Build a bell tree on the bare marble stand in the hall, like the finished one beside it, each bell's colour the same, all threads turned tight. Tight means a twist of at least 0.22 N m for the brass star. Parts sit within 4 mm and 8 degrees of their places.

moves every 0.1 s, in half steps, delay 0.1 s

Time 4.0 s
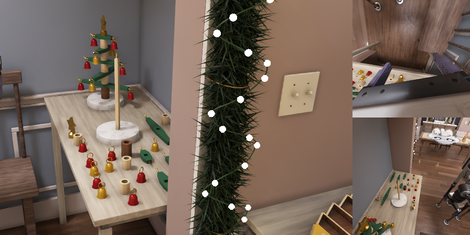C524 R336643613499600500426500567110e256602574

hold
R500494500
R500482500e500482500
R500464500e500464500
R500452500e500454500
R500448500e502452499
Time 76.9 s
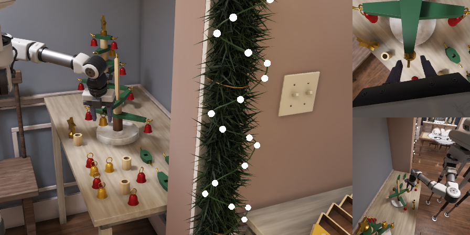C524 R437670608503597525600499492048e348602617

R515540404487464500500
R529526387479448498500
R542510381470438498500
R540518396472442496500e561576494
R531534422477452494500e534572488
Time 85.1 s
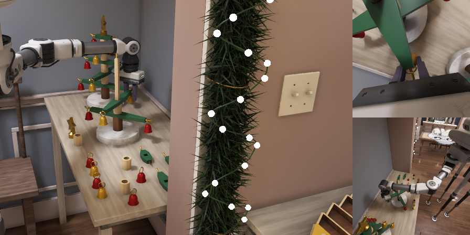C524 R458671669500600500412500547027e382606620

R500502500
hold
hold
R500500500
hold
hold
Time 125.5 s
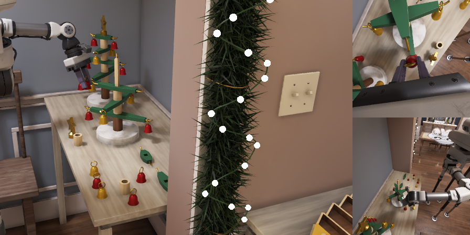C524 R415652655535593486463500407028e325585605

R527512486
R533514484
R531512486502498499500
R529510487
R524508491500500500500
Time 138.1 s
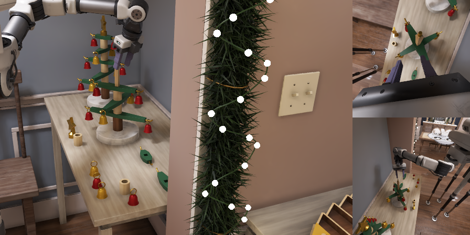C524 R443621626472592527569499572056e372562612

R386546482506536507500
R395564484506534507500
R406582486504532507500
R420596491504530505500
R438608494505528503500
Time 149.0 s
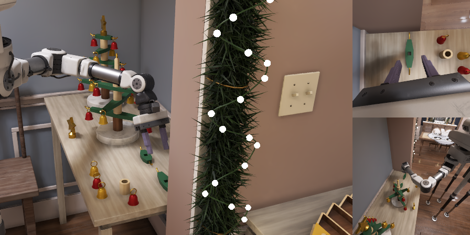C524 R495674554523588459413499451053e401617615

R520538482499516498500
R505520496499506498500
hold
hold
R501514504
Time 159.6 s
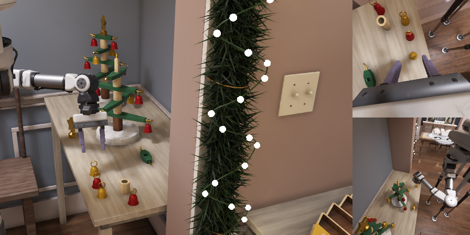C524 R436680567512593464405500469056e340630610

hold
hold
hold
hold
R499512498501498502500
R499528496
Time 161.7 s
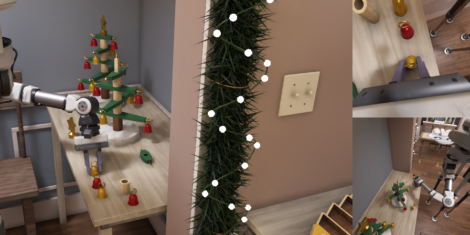C524 R436698565512593465406500467028e340637607

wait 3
R498486507500492500500
R493470517500482500500
R479454542500468500500
R466446569500454500500e422476469
R459444592500444500500e410476458
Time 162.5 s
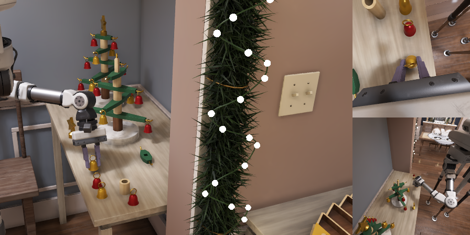C524 R432689574520593469416500446028e330633603

R454446606500440500500e415474454
R457448613500436500500
R463448613500432500500
R472444615500428500500
R482438614500422500500
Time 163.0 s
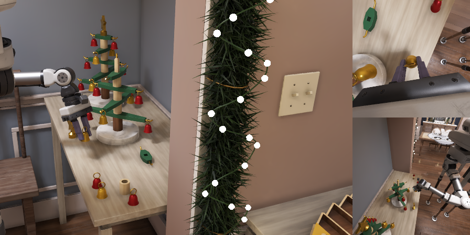C524 R421675603534593486462500408028e313626593

R494432606500416500500e492476502
R504430591500410500500e507476515
R517426564500408500500e519464530
R529420535502408499500e539452545
R541414496502410499500e559442557
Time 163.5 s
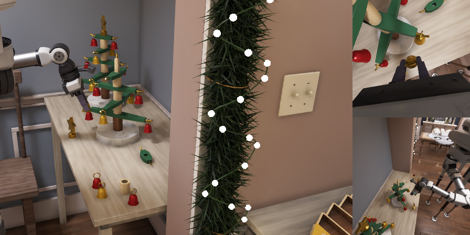C524 R423657623535593512533500406028e316617599

R548414467500412500500e581434568
R552424451499416498500
R548440452499424498500
R536464473498444501500
R522486498498464501500e552460520
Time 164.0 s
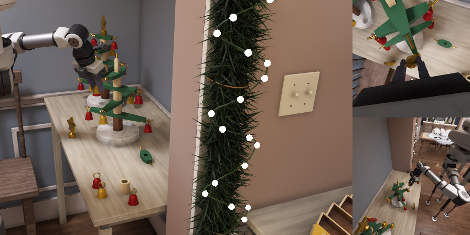C524 R435638614518592534588500453028e339600614

R510498505499482498500e518472505
hold
R498502501500500500500
R500500500
R501502502
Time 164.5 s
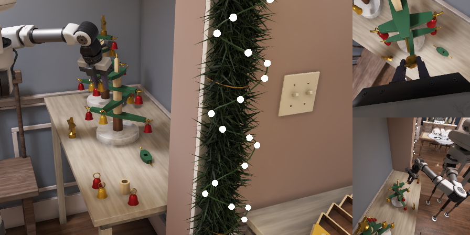C524 R437637615514593535593500464028e342597615

R507504515
R512510528
R516510531
R513510529
R511508528
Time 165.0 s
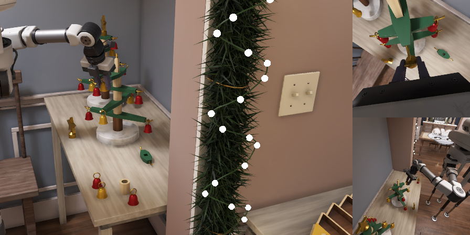C524 R440639621513593535593500464028e343598615

R509508524
R508512519
R505514511500500500520
R501510504
hold
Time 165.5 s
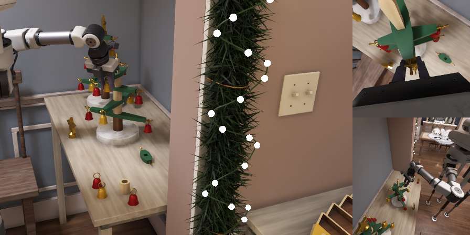C524 R441642625513593535593500464028e344599616

R500500500
hold
hold
hold
hold
R498488492
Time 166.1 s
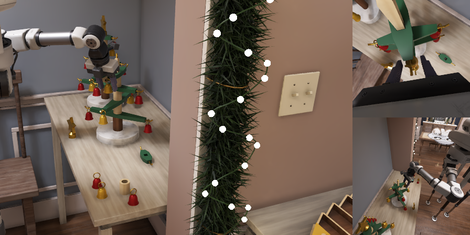C524 R441642625513593535593500464048e344599616

R496476478
R495472456500498500500
R497480434
R500502410496496501500e527482507
R506528394494492502500e540464509
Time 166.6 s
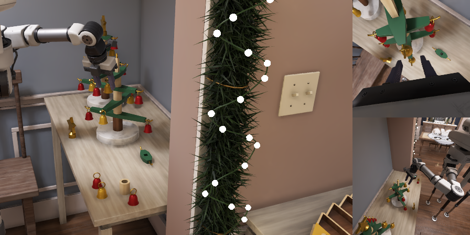C524 R441638611513593535594500465048e347595617

R511552390489488503500
R518568394485486505508
R533582407479482506500
R540588417475476506500
R537588414473476506500
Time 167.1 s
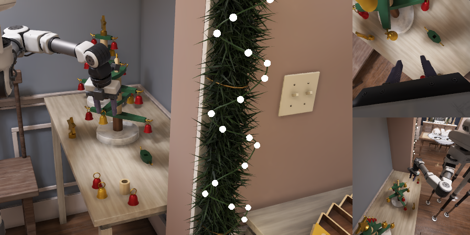C524 R448659583503598519598500483056e367599620

R526580405474478504500
R512568394480482502500
R502556387484486501500e562560490
R493550381487488500500e566560484
R490546382489488499500e567558480
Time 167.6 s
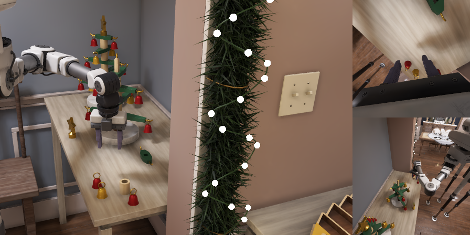C524 R449675553500600504600500497056e386615618

R488540389492490500500e570554475
R487536400494492500500e569546471
R490528426496494501500
R495518456498494501500
R498508480
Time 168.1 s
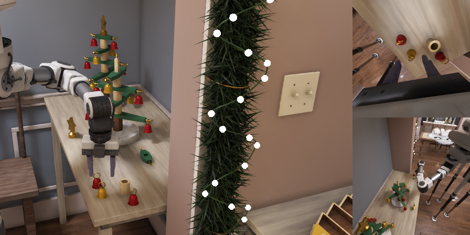C524 R447682534500600500600500504056e402626612

hold
hold
hold
R501512502
R501528502
R501546502
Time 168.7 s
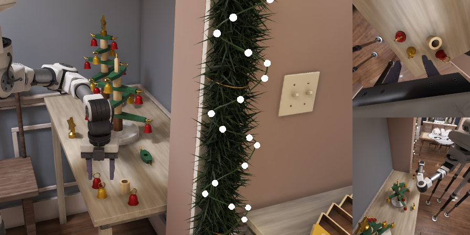C524 R447684533500600500600500504056e402627612

R501558502500502500500
R500552500
R500538500
R500526500
R500520500
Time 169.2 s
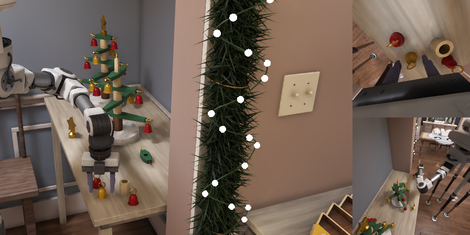C524 R447697533500600500600500503056e400632611

R502512499
hold
R500500500
R500498500500500500460
R500498500500500500460
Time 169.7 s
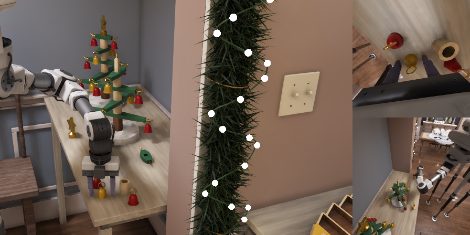C524 R447699533500600500600500503056e400632611

R500500500500500500460
hold
R500500500500500500460
R500500500500500500471
hold
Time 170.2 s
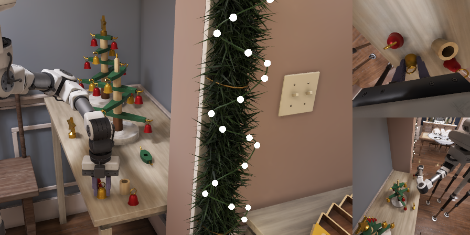C524 R447698533500600500600500503027e400632611

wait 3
R501486502
R504466505
R510444512500504500500
R516428518500510500500
R525412528500524500500
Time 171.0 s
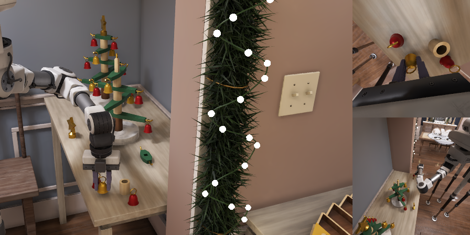C524 R448690535500600500600500501027e401627612

R535400540500538500500
R540394551500548500500
R544392556500552500500e493432512
R548394561500556500500e489442512
R549396567500558500500e492446507
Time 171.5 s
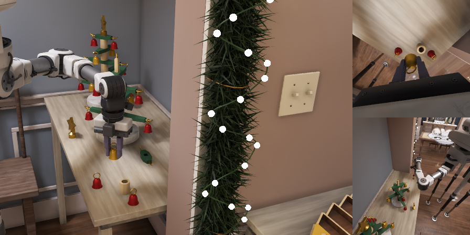C524 R460660549500600500591500458027e399609616

R549402573500562500500e492436507
R550406577502568499500e490422503
R550412583501576498500e487420500
R550420589499582498500e485430498
R546432597500586500500e490440495
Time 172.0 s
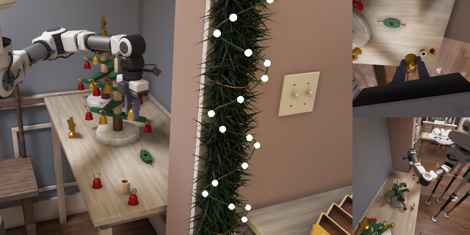C524 R472637568500600500554500416027e396590617

R541444602502592499500e490450495
R536456606501594498500e491470497
R528468608499596498500e491474497
R521480613502596499500e493484498
R514488615502596499500
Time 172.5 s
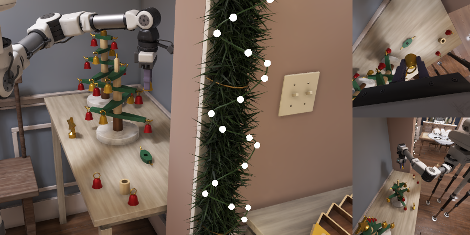C524 R481625596500600499473499404027e394582616

R507498619501594498500
R500504625501594498500
R490510628502592499500
R482512629502588499500
R476516628502582499500
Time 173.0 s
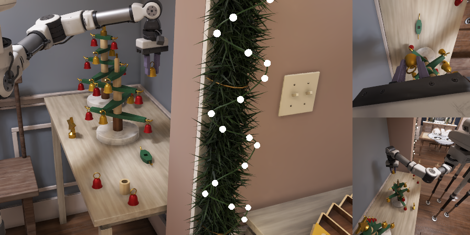C524 R481625629500600499410499457027e393586617

R470518628502578499500
R463520626502576499500
R458522623504576499500
R450526613504576499500
R443530596502572499500
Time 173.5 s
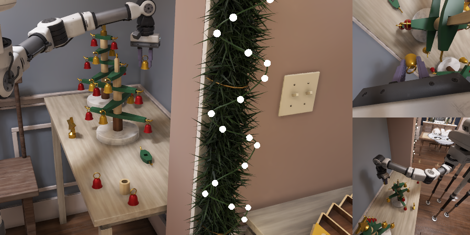C524 R470630665500600499405500532027e395588617

R447530560502556499500
R454528522502538499500
R468522491502520499500
R479514479
R490508482
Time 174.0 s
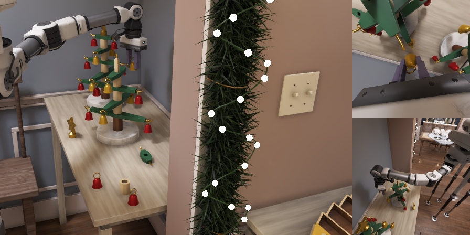C524 R459636670500600500420500559027e385591619

hold
hold
R500500500
R498500499
R492502488
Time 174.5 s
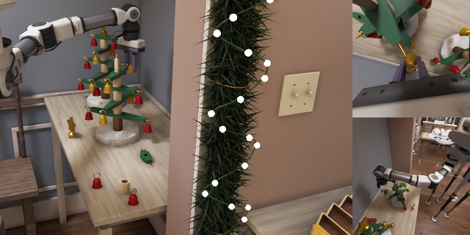C524 R458637669500600500419500559027e384592619

R487504477501500502500
R485506471
R486508473
R488510474
R491510478
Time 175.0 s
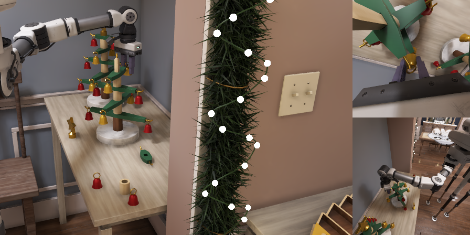C524 R455639662500600500420499559027e376593620

R492510481
R495512485
R497514490
R499516498500500500521
hold
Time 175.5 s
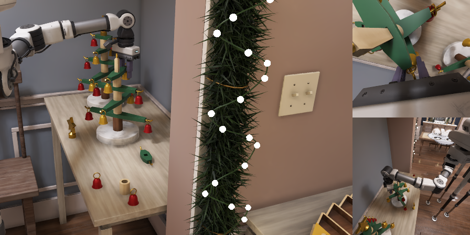C524 R454642659499600500420499559027e373595620

hold
R500500500
hold
hold
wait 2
R499484498
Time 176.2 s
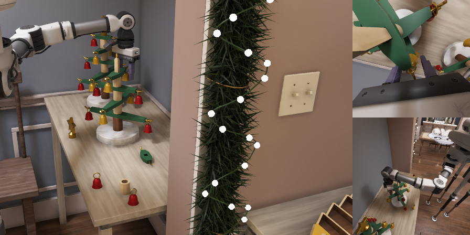C524 R454642659499600500420499559048e373595620

R499462496
R494432487
R488408474e488444493
R482396453500502500500e476426489
R476396434e466428485
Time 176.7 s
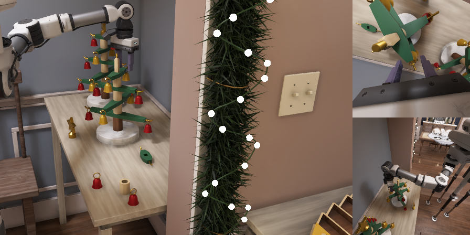C524 R452624654500600500420499560048e370584619

R471408417500502500500e454428478
R467420405e451430475
R466434393497502503500e455444476
R468446386493502506500
R472458379490502507500
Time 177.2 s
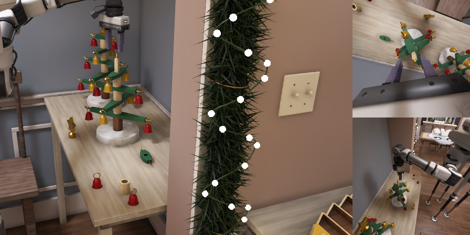C524 R445605631499600500421499561048e358568613

R479470373486502508508
R486482369484502511500
R494496368485504513500e513480494
R504512367483504513500e529484498
R513526369481502514500e543494504
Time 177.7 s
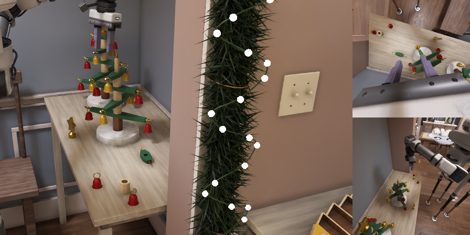C524 R441600594489599488422499563056e360562611

R521542377479502515500e557504508
R528554383479502515500e568512511
R532568392479502515500e577524512
R533582402481502514500e581534513
R535592414481502514500e583546513
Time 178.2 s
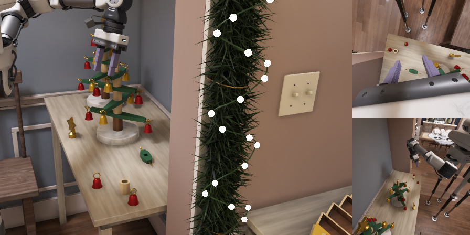C524 R447613567477594473423499564056e378566613

R536598425483502511500e583554511
R534606433484502511500e580562507
R533610442486502510500e575570505
R533614450486500510500e571574500
R530616455488500508500
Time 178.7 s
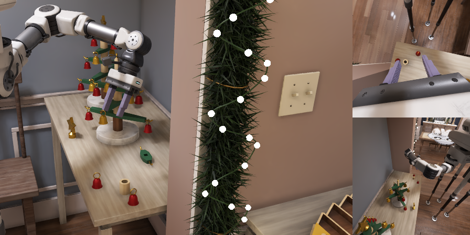C524 R457644547464585460425499566056e399583615

R528618460490500507500
R526618467490500507500
R524614474493502504500
R519604480495502504500
R513576488498500501500e527542486
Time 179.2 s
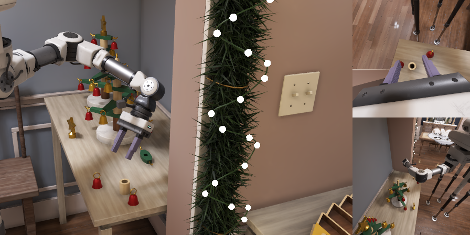C524 R463674539458579454426500567056e412604611

R507548494
R501522498
hold
hold
hold
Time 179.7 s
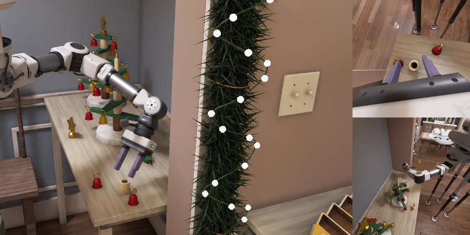C524 R464681538459579454425500567056e414607611

hold
R501512504
R502526506
R501544504
R501556502
R499552502
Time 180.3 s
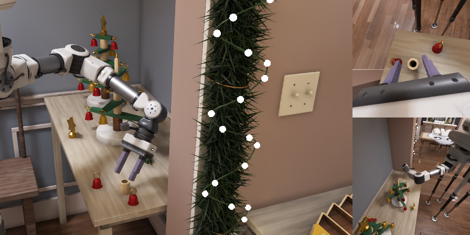C524 R464687539459579454425500567056e415612610

R501536502
R500524500
R500518500
R500512500
hold
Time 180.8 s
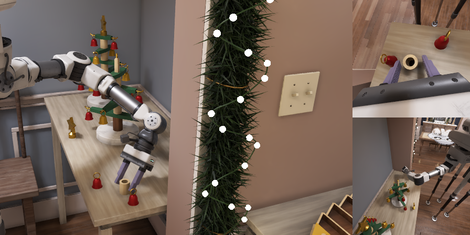C524 R464696539459579454425500567056e415616609

hold
R500500500500500500460
R500500500500500500460
R500500500500500500460
R499500498500500500460
R500500500500500500465
